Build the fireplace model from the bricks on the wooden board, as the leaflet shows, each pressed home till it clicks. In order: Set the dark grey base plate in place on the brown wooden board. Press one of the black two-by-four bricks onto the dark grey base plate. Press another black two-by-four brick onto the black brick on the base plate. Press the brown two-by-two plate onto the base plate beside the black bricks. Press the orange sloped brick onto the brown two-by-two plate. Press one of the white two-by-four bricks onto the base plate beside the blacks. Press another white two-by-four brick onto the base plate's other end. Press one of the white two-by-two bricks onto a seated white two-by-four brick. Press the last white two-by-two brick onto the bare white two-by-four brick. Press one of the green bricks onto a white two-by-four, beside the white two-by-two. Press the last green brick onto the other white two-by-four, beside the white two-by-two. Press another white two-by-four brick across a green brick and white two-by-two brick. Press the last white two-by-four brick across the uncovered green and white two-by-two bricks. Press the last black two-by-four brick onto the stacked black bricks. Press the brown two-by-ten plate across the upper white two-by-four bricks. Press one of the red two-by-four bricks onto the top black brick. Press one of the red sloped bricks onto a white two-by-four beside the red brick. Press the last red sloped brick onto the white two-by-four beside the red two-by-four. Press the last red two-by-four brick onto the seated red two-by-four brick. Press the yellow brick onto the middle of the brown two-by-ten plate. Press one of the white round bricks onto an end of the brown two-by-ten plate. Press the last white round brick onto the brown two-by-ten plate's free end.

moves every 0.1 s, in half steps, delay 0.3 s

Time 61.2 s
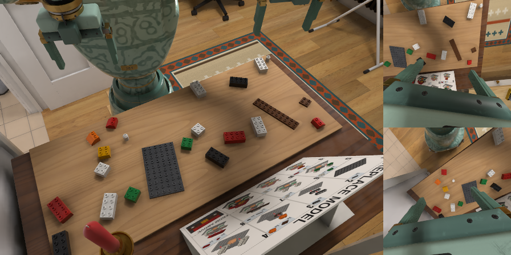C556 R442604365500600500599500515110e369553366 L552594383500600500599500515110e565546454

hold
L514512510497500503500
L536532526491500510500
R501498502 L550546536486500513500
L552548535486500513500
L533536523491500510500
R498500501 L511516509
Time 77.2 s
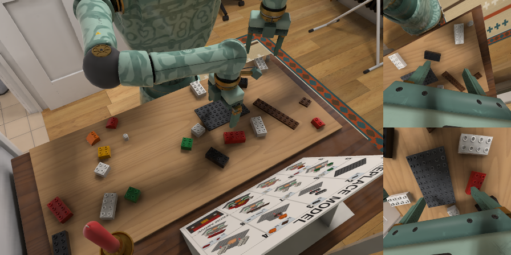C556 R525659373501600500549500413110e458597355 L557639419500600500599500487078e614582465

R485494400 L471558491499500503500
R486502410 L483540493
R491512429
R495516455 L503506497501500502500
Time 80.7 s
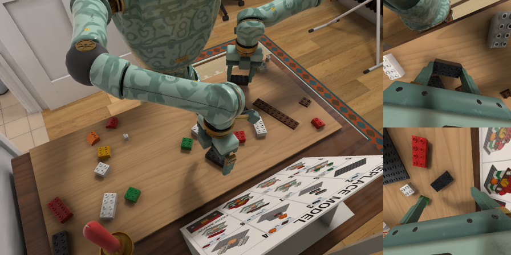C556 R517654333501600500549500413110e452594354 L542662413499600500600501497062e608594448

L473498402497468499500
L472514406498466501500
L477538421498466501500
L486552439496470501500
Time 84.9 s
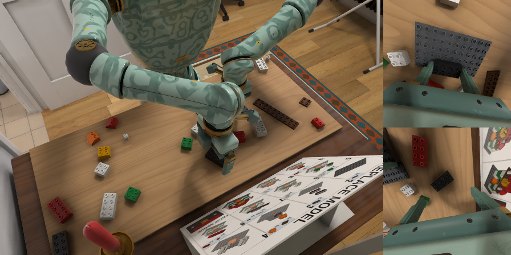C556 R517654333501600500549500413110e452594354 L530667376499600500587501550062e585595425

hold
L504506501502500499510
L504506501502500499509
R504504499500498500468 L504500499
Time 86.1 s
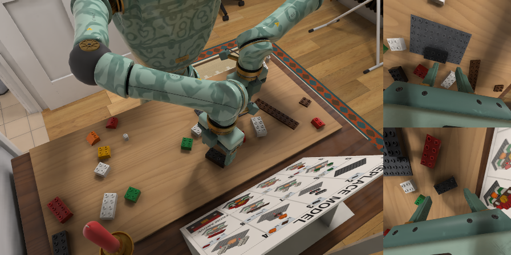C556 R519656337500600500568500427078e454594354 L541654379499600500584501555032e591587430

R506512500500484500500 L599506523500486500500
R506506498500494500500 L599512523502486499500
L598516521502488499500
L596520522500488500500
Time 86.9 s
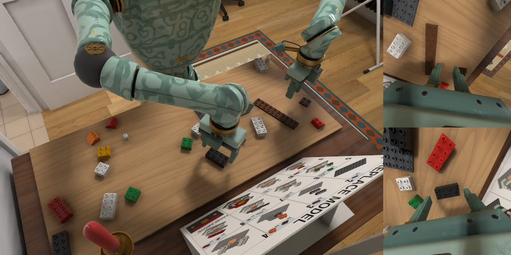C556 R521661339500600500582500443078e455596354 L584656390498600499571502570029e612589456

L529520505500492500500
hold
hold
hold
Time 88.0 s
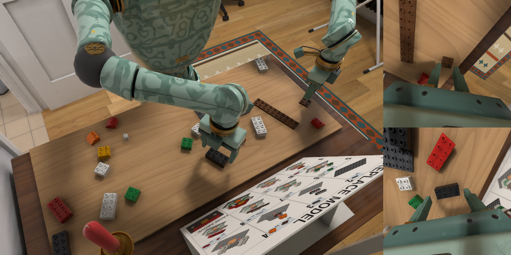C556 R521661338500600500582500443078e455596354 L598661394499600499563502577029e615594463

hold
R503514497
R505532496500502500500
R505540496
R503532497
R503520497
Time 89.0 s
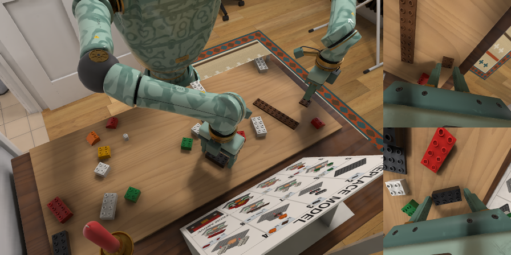C556 R521668338500600500581500442078e456600354 L598661393499600499563502577029e615594463

R503504497500500500460
R505504496500500500490
R503502497501500502490
R504490499501500502490
R506478504500498500500
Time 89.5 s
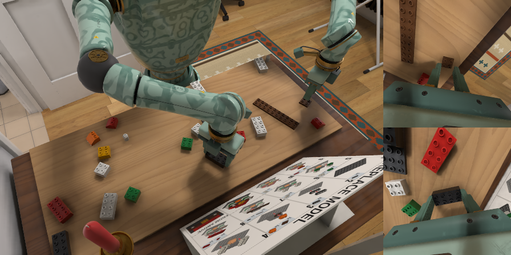C556 R521668338501600500581500442062e455600354 L598661393499600499563502577029e615594463

R510474516500484500500
R512476528500470500500
R515478537501464502500
R515482539501464502500
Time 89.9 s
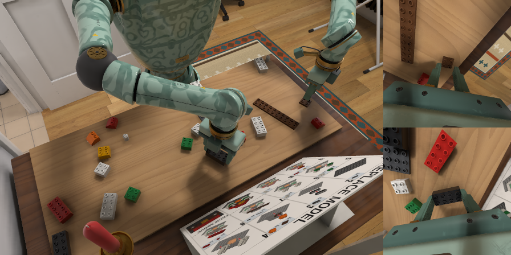C556 R521664339500600500583500444062e455599354 L598661393499600499563502577029e615594463

R515486539502464499500
R515488539502464499500
R516488541501464502500
R516488541501464502500
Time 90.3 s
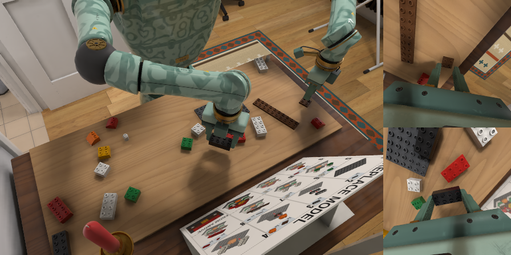C556 R523659348500600500595500468062e456594355 L598661393499600499563502577029e615594463

R516490541500462500500
R516492541502464499500
R517494543503464501500
R517496543500464500500
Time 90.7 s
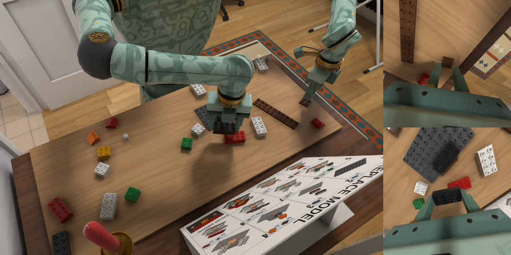C556 R526656357500600500600500496062e459591356 L598661393499600499563502577029e615594463

R517500543500464500500
R514504542500464500500
R515510537500464500500
R512516530503466501500
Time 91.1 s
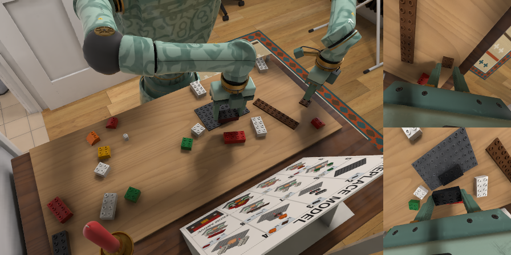C556 R528654368500600500597500524062e462589357 L598661393499600499563502577029e615594463

R508524516503480501500
R506526504500494500500
R506518498
hold
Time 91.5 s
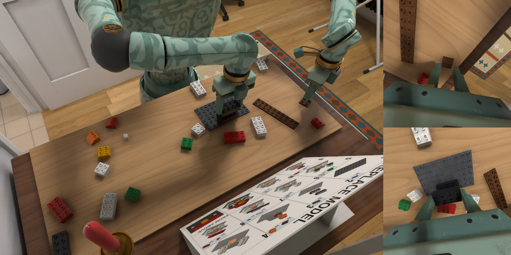C556 R530656375500600500588500548062e466588359 L598661393499600499563502577029e615594463

hold
hold
R504510499 L504516499
R504514499 L506528498
R504514499 L506532498
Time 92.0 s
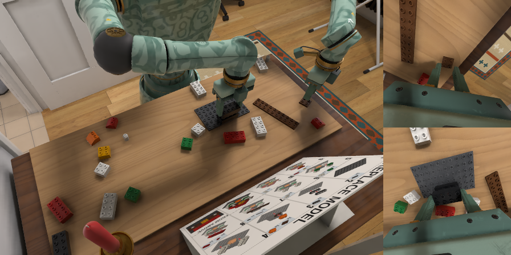C556 R531659376500600500587500549062e466590359 L598661393499600499563502577029e615594463

R504514499 L501530497
R504524499 L501526497
R504536499 L503524497
R503534497
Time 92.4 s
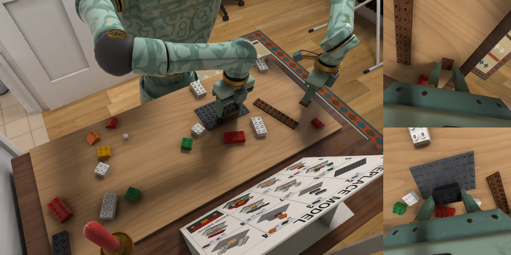C556 R530661376500600500587500549062e467591359 L598665394498600499563502577029e615596463

R503528497
R503520497e470512487 L505506496
R504510499
R504508499
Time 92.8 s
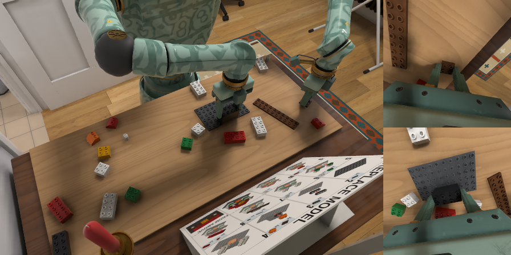C556 R530662376500600500587500549062e467592359 L598669394499600499563502577029e615598462

hold
R504506499
hold
R504502499500500500500
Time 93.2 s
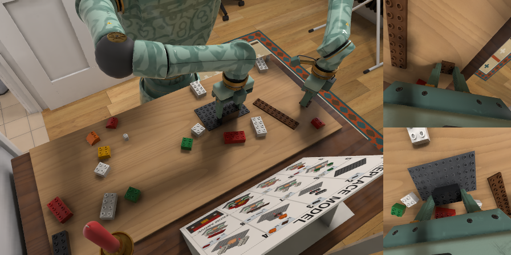C556 R530662376500600500587500549062e467593358 L598669393499600499563502577029e615598462

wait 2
R506504498
R506504498500500500510 L501504497502500499471
R504504499500500500509
hold
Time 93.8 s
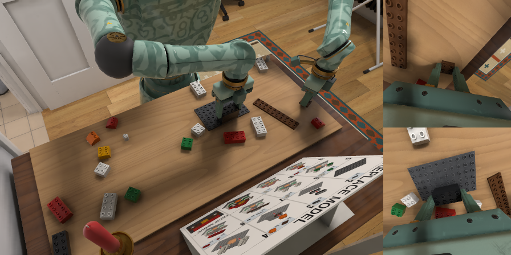C556 R530662376500600500587500549062e466593358 L598669393499600499563502577029e615598462

hold
R505500496
R505478496501500502500 L495484498
R501452496 L484460495
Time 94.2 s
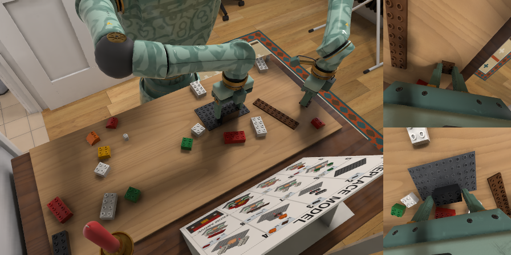C556 R530662376501600500587500549071e466593358 L598669393499600500563501577025e615598462

R474446492501512502500 L459450493500506500500
R440456485500526500475 L433452489501512502500
R414474479500532500500 L419462485501514502500
R406486477501534502500 L413470485500514500500
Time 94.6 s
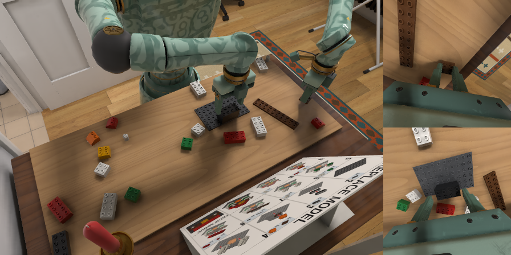C556 R529654376500600500588500548071e466589359 L595663393499600499564501577025e615595462

R404496478501534502500 L411476486500512500500
R401500477501534502500 L411480486501512502500
R399504477501534502500 L408486485501514502500
R399508477501534502500 L408490485501514502500
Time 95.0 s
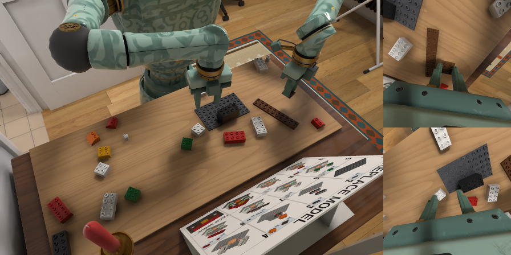C556 R513649372500600500596500528046e448584354 L578655391499600500571501571025e612589456

R399510477501534502500 L408494485501514502500
R399510477501534502500 L408496485501514502500
R401512477501534502500 L408502485499514503500
R401514477501536502500 L408506485499514503500
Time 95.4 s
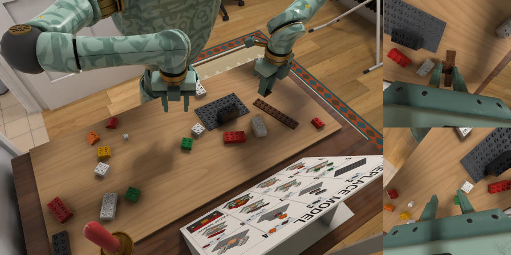C556 R487649367500600500600500499046e424585354 L555650388499600500578501562025e604584445

R401516477501536502500 L415516487500512500500
R399518477501534502500 L428526489500512500500
R400522479501534502500 L458530493499510503500
R402524479501534504500 L487528498499504503500
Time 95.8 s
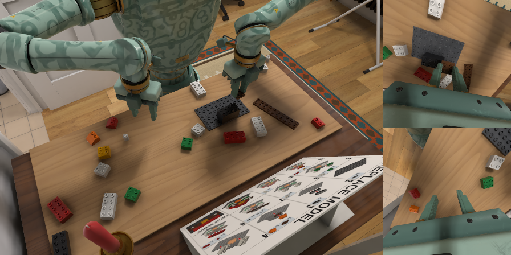C556 R465651362501600500596499472046e400589362 L534650385499600500584501554025e593582433

R404526478499534504500 L502520499
R404530478499534503500
R420532481501534502500
R440530487501534502500
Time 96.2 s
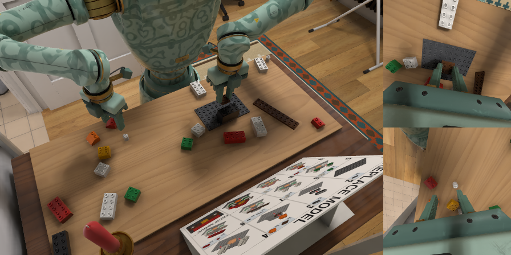C556 R442655357501600501586500449046e380596376 L526656384498600500587501549025e587585427

R470522491499524503500
R490510497
hold
hold
